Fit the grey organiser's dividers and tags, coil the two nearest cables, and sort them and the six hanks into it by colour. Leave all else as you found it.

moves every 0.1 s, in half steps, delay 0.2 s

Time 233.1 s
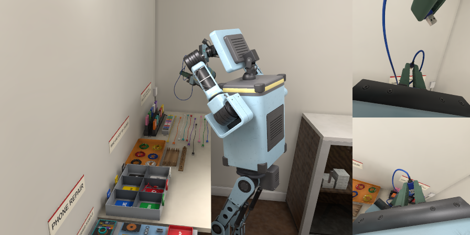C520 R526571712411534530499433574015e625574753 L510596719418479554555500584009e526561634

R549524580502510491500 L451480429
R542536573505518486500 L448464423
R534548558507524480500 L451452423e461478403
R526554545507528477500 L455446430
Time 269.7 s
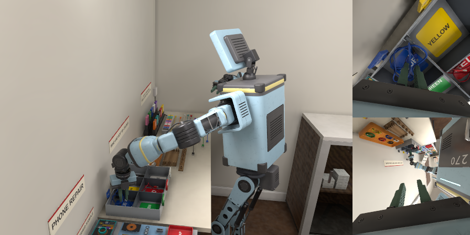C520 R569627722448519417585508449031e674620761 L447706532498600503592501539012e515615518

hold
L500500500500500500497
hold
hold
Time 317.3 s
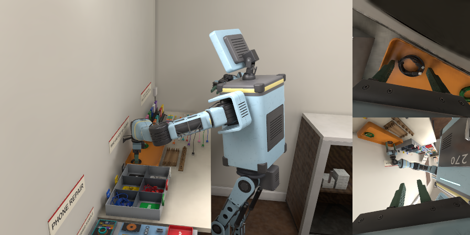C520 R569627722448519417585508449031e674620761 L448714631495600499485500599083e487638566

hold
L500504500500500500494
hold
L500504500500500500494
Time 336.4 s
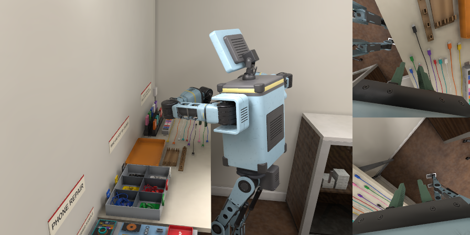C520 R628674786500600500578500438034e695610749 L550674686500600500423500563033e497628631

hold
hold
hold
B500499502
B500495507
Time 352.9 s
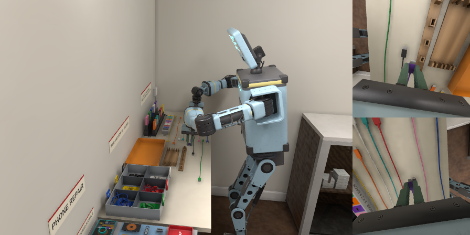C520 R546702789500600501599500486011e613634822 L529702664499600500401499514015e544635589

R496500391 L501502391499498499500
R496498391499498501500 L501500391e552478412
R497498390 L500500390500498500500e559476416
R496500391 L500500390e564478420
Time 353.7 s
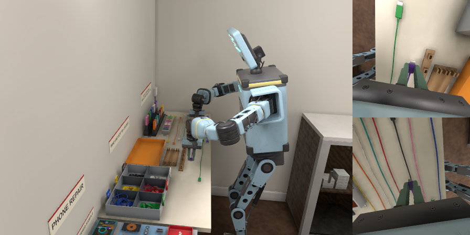C520 R544701742500600500599500487011e588649805 L529702617499600500401499513015e568628553

R497500393 L501502391
R497500393 L501502391
R499500391 L501500391500498500500
R497502393 L501500391
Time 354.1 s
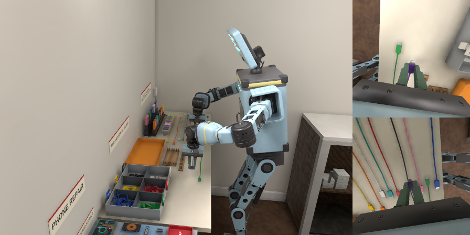C520 R543701719500600500599500488011e575655788 L529702593500600500401500512015e583624543

R496510402 L500510401
R499520418 L500522416
R499532450 L500534449
R499542483 L500542482
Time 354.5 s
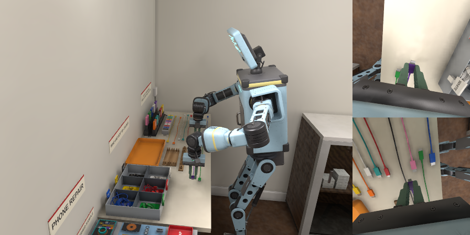C520 R542704698500600501599500488011e566659770 L529705572500600500401500511015e593622539

R499548499 L500546500
R500544503500498500510 L499542501500500500510
R501526501500498500509 L500526500500500500509
R500508500 L500510500
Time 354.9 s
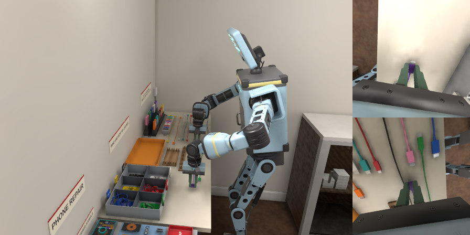C520 R542713696501600500599499488017e568662767 L529714570500600500401500511015e591625539

hold
hold
hold
R500468500 L500464500
R499432499500502500503 L500428500501500501503
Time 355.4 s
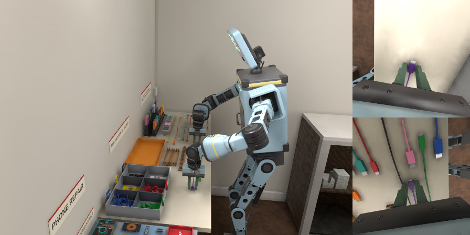C520 R542714696500600500599500488020e568663768 L529715569500600500401500511024e591625540

R499414501 L494410497501502501500
R505418510499500499507e474444517 L487414496501508499507
R511426523e474426535 L471416490500518500500
R516430533500500500509e482430543 L454418485499528504508
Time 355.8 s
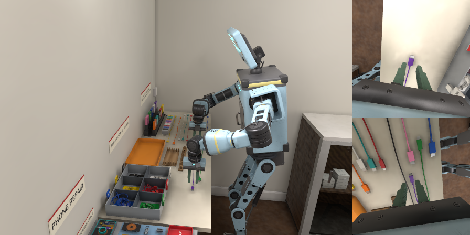C520 R542700696500600500599500488029e564655769 L528700569499600500401499512033e595621538

R523436540e491436546 L448422483499534504500
R523434543500500500509e497436545 L445422483499536504508e474484508
R523436543e501432547 L445422480497536506500
R522438541500500497509e507438544 L442420480497536506508
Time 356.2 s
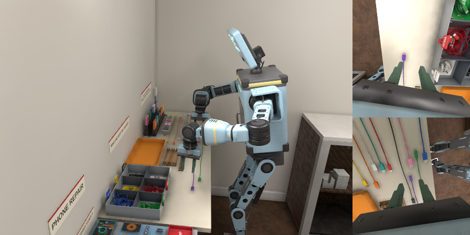C520 R546685703499600500599501488046e561640779 L519683566497600501406497533048e591618539

R522436541e512452540 L442422480496536504500
R522436541500500500509e515450540 L444422482495536506508
R523438543e518450540 L444424482493536505500
R522440539e518448537 L449428481493534505500
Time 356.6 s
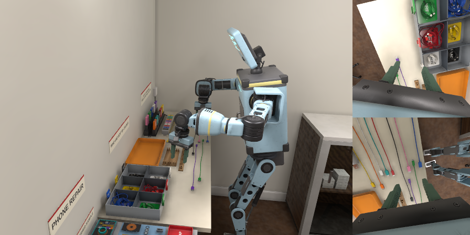C520 R551671712500600500599500488064e564628788 L506666562493600500418494557064e584615542

R513462525e512464522 L468454490496522502500
L490486496
hold
hold
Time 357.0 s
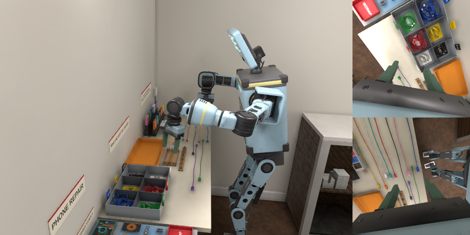C520 R555662719500600500599500488066e567621794 L498654559490600498431495573066e578612545

L500500500
R501500501
hold
R500500500
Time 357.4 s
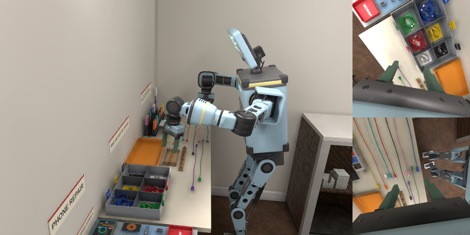C520 R555662719500600500599500488066e566621794 L498654559490600498431495573066e578612545

hold
hold
hold
hold
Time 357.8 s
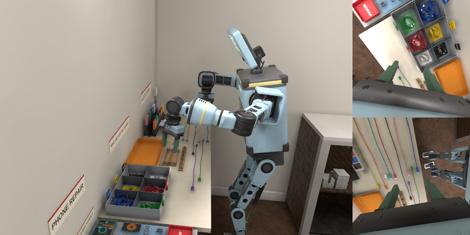C520 R555662719500600500599500488066e566621794 L498654559490599498431495572066e578612545

hold
hold
hold
hold
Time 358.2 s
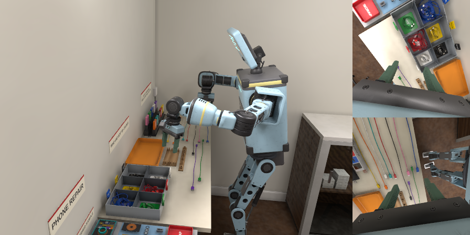C520 R555662719500600500599500488066e566621794 L498654559490599498431495572066e578612545

done
